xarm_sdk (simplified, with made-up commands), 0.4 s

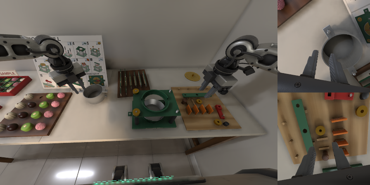R 395 -340 959, 0 0 -100, -100 -3 0, 36. L 452 273 954, 1 0 -100, 67 -74 1, 25. Base. Camera 118 -5 1294, 66 -4 -75, -6 -100 0
right.set_servo_cartesian([394.6, -340.5, 959.3, -179.8, 0.2, -88.0])
right.set_gripper_position(279)
left.set_servo_cartesian([451.7, 272.9, 954.0, 179.7, -0.2, 42.0])
left.set_gripper_position(192)
base.move(0.0, 0.0, 0.0)

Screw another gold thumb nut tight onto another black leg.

right.set_servo_cartesian([400.9, -359.6, 914.5, -179.8, 0.2, -81.5])
left.set_servo_cartesian([451.7, 273.0, 953.9, 179.7, -0.2, 42.0])
base.move(-0.1, 0.0, 0.0)
